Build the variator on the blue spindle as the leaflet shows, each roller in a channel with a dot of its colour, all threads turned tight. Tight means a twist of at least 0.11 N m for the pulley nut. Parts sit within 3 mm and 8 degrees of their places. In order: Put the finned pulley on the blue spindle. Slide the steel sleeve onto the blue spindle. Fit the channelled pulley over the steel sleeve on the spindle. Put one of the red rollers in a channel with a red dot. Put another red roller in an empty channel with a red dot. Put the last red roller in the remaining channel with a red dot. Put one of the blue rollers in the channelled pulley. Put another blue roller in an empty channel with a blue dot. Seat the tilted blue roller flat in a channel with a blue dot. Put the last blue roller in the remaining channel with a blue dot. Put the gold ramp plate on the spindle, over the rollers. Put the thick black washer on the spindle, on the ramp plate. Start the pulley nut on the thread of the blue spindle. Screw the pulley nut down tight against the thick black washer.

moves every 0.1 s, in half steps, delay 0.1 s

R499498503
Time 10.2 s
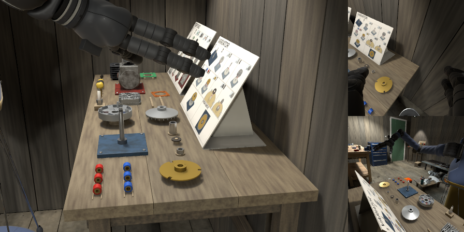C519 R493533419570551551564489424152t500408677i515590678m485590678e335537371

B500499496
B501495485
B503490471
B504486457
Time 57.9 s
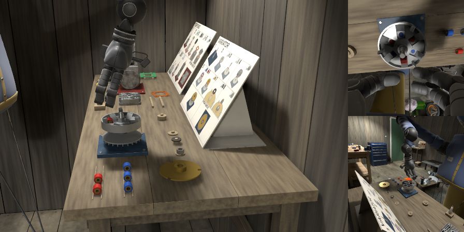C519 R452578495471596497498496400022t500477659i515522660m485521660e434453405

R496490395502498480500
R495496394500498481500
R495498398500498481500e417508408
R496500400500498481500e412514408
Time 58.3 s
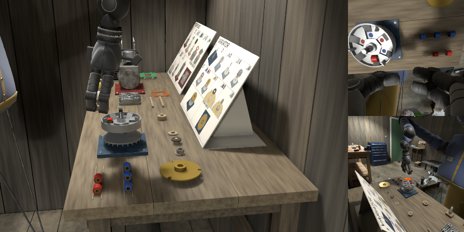C519 R452577473484599499499499400022t500477659i515522660m485521660e417454384

R495508398500498481500e412528408
R495528405499498482500e424542412
R496552419500500484500e443556427
R497576441500500488500e468562447
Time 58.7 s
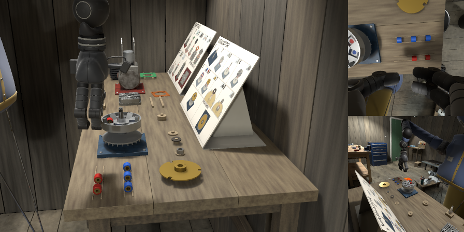C519 R452583453497600501500501400022t500477659i515522660m485521660e401461366

R498590466499500494500e497562467
R499586487498500497500e516554484
R498572497e519542493
R498544501
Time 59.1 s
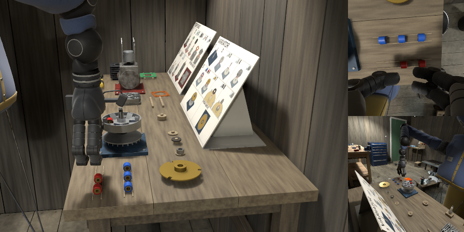C519 R452601448499600500500500400022t500477659i515522660m485521660e403472363

R497520502
hold
hold
hold
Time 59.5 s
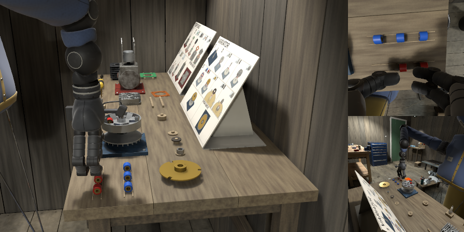C519 R451604448500600500500500400022t500477659i515522660m485521660e404473362

hold
R498510508
R498524513499500498500
R498530513
R498524508e508534490
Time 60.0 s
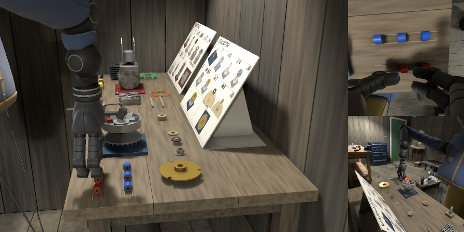C519 R452607449500600500500500400022t500477659i515522660m485521660e407475364

R498512504
hold
hold
Rt500505500i500496500m500496500
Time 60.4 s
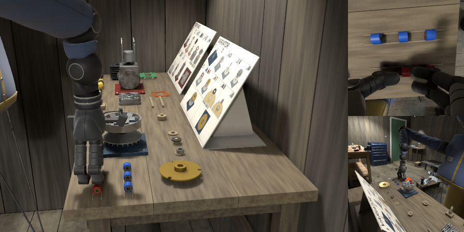C519 R451610450500600500500500400022t500477659i515522660m485521660e408478363

Rt500506500i500495500m500495500
Rm500495500
Rt500504500i500495500m500495500
Rt500503500i500495500m500495500
